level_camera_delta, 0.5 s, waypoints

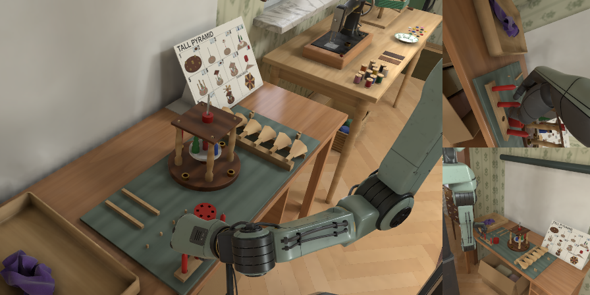R 2 741 557, 11 82 57, -96 -7 28, 10, tips 20 35 148, 21 77 150, 8 52 89, -14 49 80. Base. Camera 821, 5 62 78, 100 -8 0

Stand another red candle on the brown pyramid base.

R501507504500500500492t500506500i501493500m500501500 B500500500
